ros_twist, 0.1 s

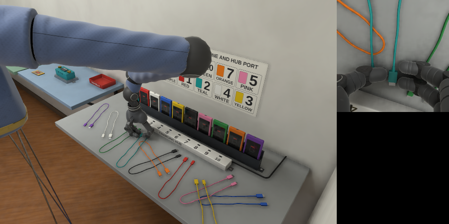R 637 -118 855, 14 -2 -99, -37 92 -7, 18, tips 0 -21 159, 15 19 160, -15 19 160. Base. Camera 39 -950 1661, 58 61 -54, 73 -69 1

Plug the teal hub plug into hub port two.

twist: {linear: {x: 0.000, y: 0.000, z: 0.000}, angular: {x: 0.00, y: 0.00, z: 0.00}}
gripper: {position: 0.008}
thumb: {thumb_x: 0.000, thumb_y: 0.000, thumb_z: 0.000}
index: {index_x: 0.000, index_y: 0.000, index_z: 0.000}
middle: {middle_x: 0.000, middle_y: 0.000, middle_z: 0.000}
cmd_vel: {linear: {x: 0.000, y: 0.000}, angular: {z: 0.00}}
